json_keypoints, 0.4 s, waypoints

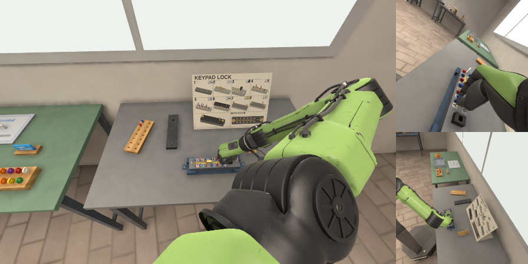R 274 -398 70, 9 5 -99, 73 68 10, 0, tips 15 38 124, 16 53 125, 6 45 64, -10 43 57. Base. Head -46 52. Camera 103 -55 753, 43 -45 -78, -72 -70 0
{"arm": {"points": [264.1, -404.7, 189.6, 267.2, -405.1, 69.2, 281.7, -391.4, 71.2], "thumb": [15.0, 38.2, 123.9], "index": [16.4, 52.8, 125.4], "middle": [6.3, 44.8, 64.4], "ring": [-10.3, 42.7, 57.2]}, "base": [0.0, 0.0, 0.000], "head": [-0.799, 0.900]}

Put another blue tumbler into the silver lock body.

{"arm": {"points": [264.2, -405.1, 187.5, 267.3, -405.4, 67.1, 281.8, -391.8, 69.1], "thumb": [15.6, 45.0, 121.9], "index": [17.2, 45.9, 123.0], "middle": [6.3, 44.8, 64.2], "ring": [-10.3, 42.3, 57.6]}, "base": [0.1, 0.0, -0.001]}
